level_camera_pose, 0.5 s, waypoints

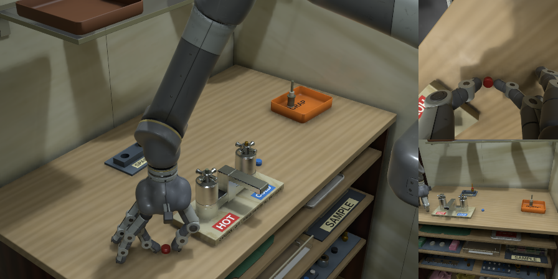R -90 836 985, 0 100 0, -99 0 -11, 22, tips 0 -24 175, 30 95 176, 0 21 178, -30 105 172. Camera 860, 0 51 86, 100 0 0
R477709496500600500401500489022t500500500i500500500m500500500r500500500

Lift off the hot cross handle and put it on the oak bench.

R478704497500600500401500489030t500496501i500529482m500504500r500519485
